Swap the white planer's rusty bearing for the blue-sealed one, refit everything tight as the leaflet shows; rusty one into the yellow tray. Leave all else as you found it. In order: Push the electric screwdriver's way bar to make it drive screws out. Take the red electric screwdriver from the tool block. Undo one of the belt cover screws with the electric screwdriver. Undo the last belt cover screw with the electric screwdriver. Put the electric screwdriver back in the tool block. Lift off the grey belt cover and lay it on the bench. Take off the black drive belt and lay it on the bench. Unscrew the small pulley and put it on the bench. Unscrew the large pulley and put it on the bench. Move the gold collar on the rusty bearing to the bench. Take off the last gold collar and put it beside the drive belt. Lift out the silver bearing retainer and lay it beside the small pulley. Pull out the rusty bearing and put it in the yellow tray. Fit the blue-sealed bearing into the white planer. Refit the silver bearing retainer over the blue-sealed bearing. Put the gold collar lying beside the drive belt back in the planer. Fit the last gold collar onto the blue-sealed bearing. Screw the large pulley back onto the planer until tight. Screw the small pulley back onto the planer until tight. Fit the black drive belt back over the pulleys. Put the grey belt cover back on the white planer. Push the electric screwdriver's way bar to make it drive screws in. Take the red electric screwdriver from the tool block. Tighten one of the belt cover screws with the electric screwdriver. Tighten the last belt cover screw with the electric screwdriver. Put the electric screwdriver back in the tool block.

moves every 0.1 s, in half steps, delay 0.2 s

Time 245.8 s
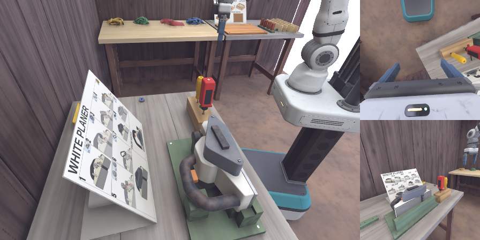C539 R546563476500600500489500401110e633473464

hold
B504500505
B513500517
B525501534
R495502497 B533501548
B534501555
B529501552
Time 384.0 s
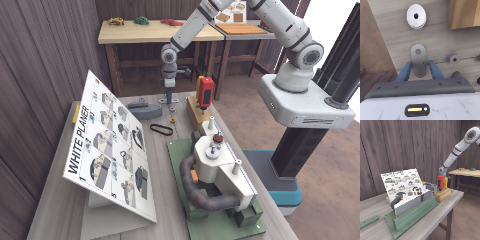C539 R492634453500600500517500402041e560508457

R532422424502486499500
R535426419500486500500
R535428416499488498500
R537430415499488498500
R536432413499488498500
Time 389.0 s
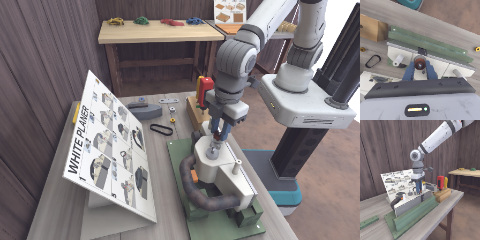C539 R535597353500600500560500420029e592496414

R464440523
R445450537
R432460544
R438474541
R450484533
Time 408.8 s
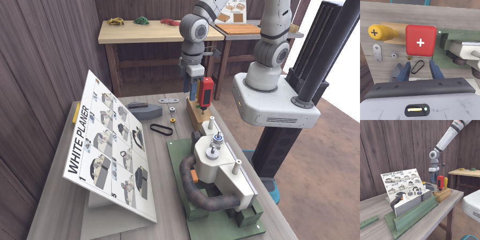C539 R512601408501600500536500407050e568478443

R459554596501512502500
R459554596501514502500
R458554598501514502500
R459556596500514500500
R461554592500512500500
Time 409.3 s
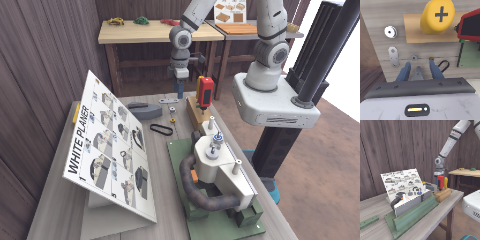C539 R502614433500600499526499403050e555483449

R466546580501510502500
R472534562503508500500
R482524543503506500500
R488514526
R495506512501502502500
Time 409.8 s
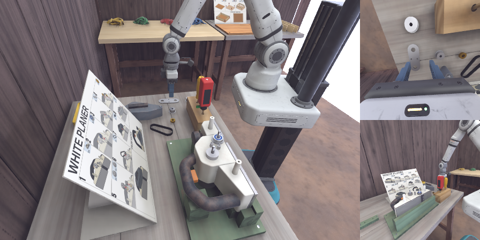C539 R493625452501600500517500401050e543489457

hold
R500500500
hold
hold
R500500500
hold
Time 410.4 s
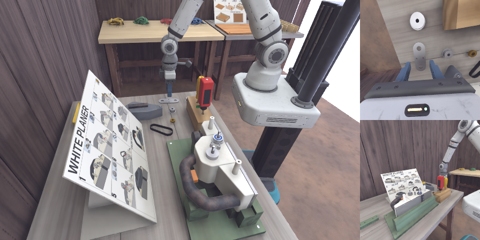C539 R492627455500600500516500401050e543490458

hold
R500518500
R500536500
R500550500
R498546501
R500534500
R500520500
R500510500
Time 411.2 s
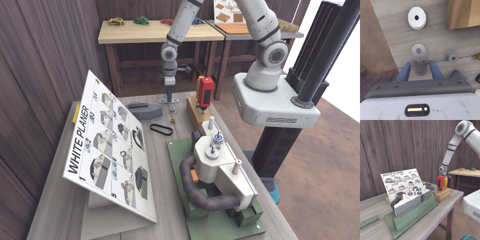C539 R492636455500600500516500401050e535496458

R500508500
hold
hold
hold
R501500502500500500460
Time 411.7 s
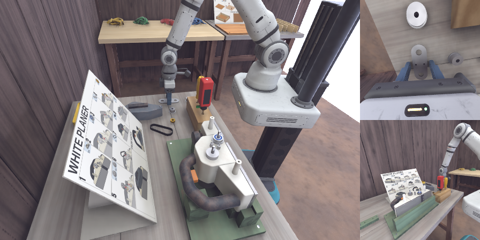C539 R492639455500600500516500401050e534497457

R501500502500500500460
R501500502500500500460
hold
R502500499500500500460
hold
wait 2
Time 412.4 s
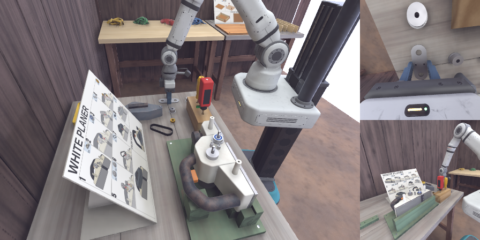C539 R492639455500600500516500401037e534497458

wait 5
R500478500500496500500
R500452500500492500500
R502422493500486500500
R504406480500480500500
R507406454500478500500
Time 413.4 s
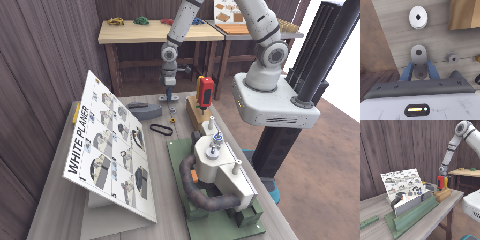C539 R492631454500600500521500402037e540492458

R513416430499476498500
R517426413499476498500
R518430408499476498500
R519432406500478500500
R518434405500478500500
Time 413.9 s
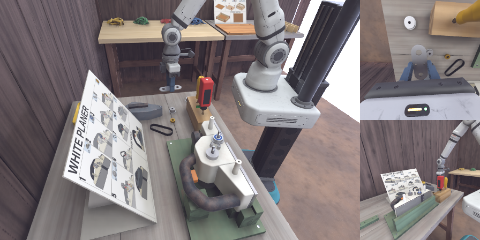C539 R495610438500600500540500408037e556482451

R518434405497478500500
R516432406497478500500
R518432408499478498500
R519432406500476500500
R519434406500476500500
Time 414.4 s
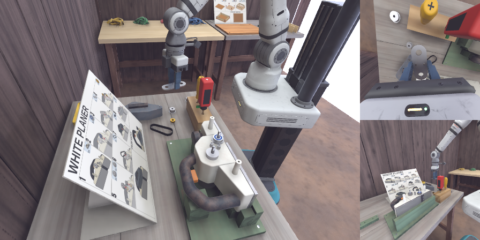C539 R500593414500600500557500418037e567478445

R521436405499476498500
R529450403499478498500
R539470399499478498500
R551486397500476500500
R557494397500476500500
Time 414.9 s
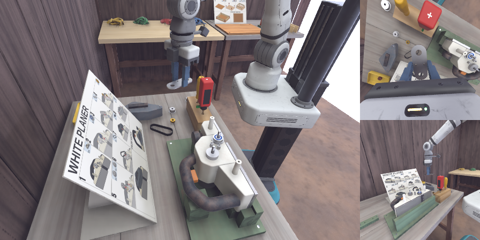C539 R507580390500600500572500431037e573477439

R558498399499478498500
R558500399497478500500
R558502399497478500500
R558500399498476501500
R555506404500476500500
